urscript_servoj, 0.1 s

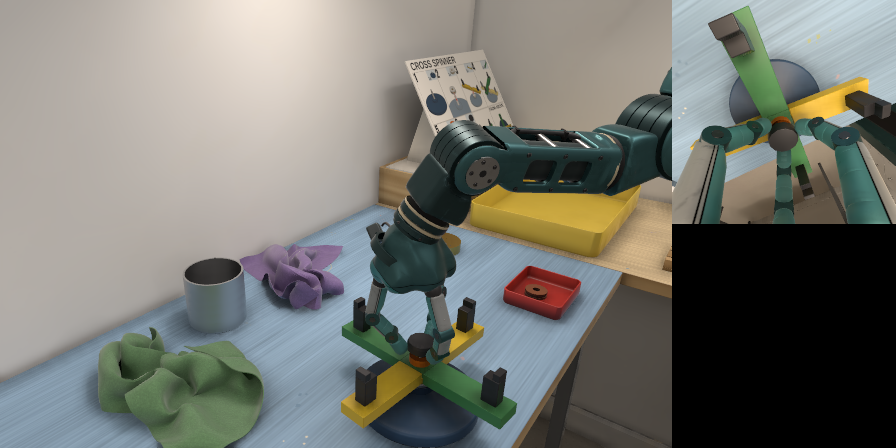R joints -52 31 65 -12 -68 -156, 397 391 96, -14 -8 -99, -85 -49 16, 33, tips 0 -26 153, 20 12 153, -21 12 153. Torso joints 829. Camera 166 890 487, 54 -74 -39, -81 -59 0
servoj([-0.9142, 0.5474, 1.1374, -0.2123, -1.1864, -2.7227])
rq_move(199)
set_thumb([0.000, -0.026, 0.153])
set_index([0.020, 0.012, 0.153])
set_middle([-0.021, 0.012, 0.153])
set_torso([0.829])

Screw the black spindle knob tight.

servoj([-0.9410, 0.5824, 1.0731, -0.4303, -1.3261, -2.1994])
rq_move(228)
set_thumb([0.000, -0.015, 0.149])
set_index([0.010, 0.006, 0.148])
set_middle([-0.012, 0.007, 0.148])
